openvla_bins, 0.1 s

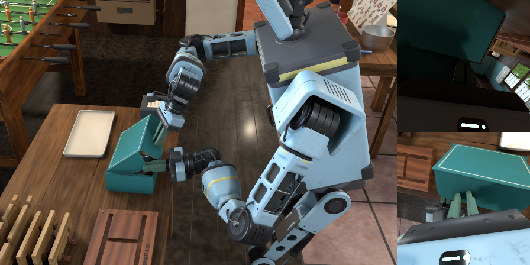R -135 25 1386, -46 80 39, -36 -56 75, 14. L -169 112 1372, -99 8 -8, 11 67 -73, 3. Base. Camera 1002, 4 -81 -59

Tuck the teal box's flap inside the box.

128 128 128 128 128 128 32 128 128 128 128 128 128 42 128 128 128
